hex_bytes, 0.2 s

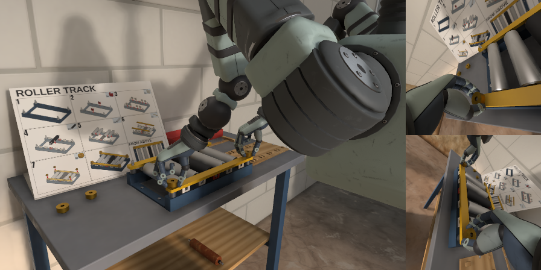R 149 303 809, 0 100 -2, -100 0 -9, 18, tips 13 24 104, 21 54 105, 5 57 105, -8 34 49. L -65 303 598, 0 100 -2, 99 -1 -15, 19, tips 13 -24 104, 20 -56 105, 5 -54 105, -8 -35 48. Base. Camera 375, 1 29 96, 100 -2 0

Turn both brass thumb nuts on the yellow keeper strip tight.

7F38067FE7FD7FCC41F5D8097E480D7FF80C8017FF80C8018008008008068078067FC7FBC20F45800800800800800800800800800800800800800800800
